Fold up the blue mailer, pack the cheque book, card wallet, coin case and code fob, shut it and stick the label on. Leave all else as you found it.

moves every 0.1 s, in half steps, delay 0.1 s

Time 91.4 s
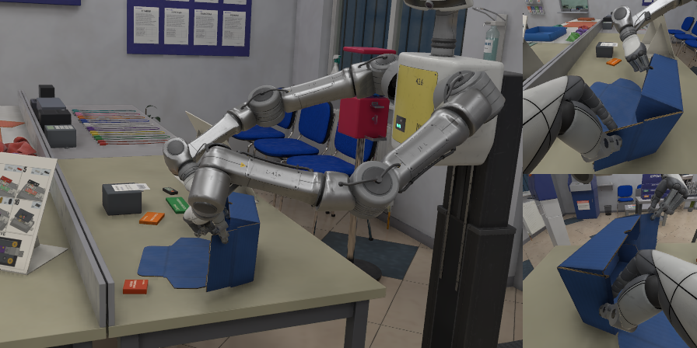C514 R484638688560579510517499402000t517541633i518559634m507549568r489547560e511568753 L484626609538582542571503430005t516468633i518442633m507452569r489454561e565585583

Rt505538479 L527458472501496502500t498511501i499483502m500500504r500501506
Rt505538478 L529456478500498500500t498508501i499488501m500500503r500501505
Rt505534482i507469483 L539464483500492500500t499504500m500500502r500502504
Rt505537479i507466480 L551480483502482499500t500501500m500500506r500501503
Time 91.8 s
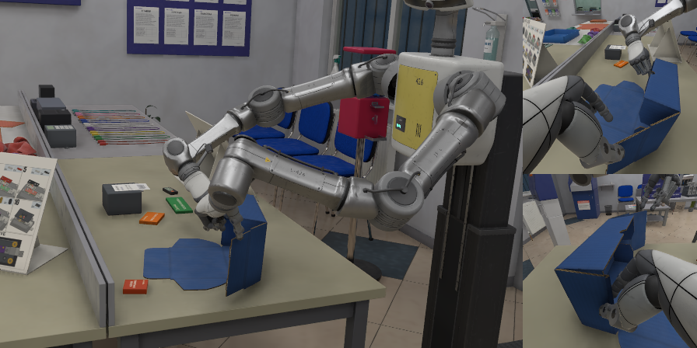C514 R484638688560579510518499402000t517541633i518559634m507549568r489547560e511568753 L490618603534583544576504435027t513480634i516421635m507453575r489455569e575588574

Rt505537479i507465479 L558498485502472499500t500498500r500501502
Rt505537479 L547524495502476499500
Rt505538479 L530548509502488499500t500499500
Rt505536480i507467481 L512560519504496499500
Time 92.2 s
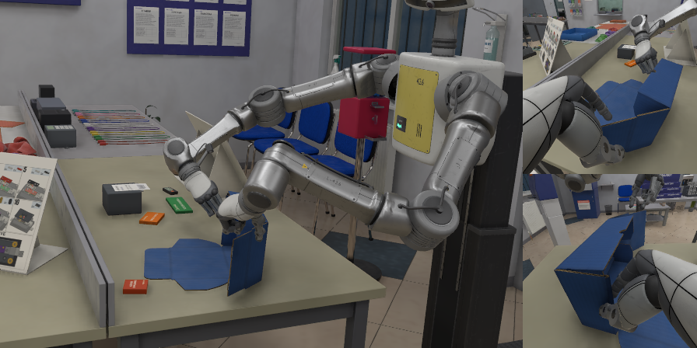C514 R484638688560579510518499402000t517541633i518559634m507549568r489547560e511568753 L500620601526583550586504448027t514479634i516419635m507453580r489457571e592596567

Rt504529485i505473486m500500499r499500499 L498558526506498498500
Rt503524489i504478490 L482540529509496495500
Rt504529486i505474487 L469524533512494492500
Rt504533483i506471484 L464522539510502491500
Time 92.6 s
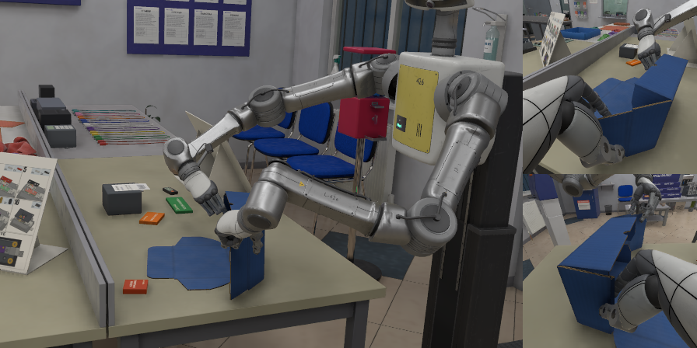C514 R484638688560579510518499402000t517541633i518559634m507549567r488547559e511568753 L497629606525580555587506451027t514479634i516419635m507453578r489456571e593601571

Rt505536480i507467481r500500501 L463520541504516494500m500500503
Rt505537480 L467520542503522495500r500500501
Rt504530485i505474486r500501500 L477520539501522496500
Rt503522490i504481491m500500499r500501499 L488518529499516496500
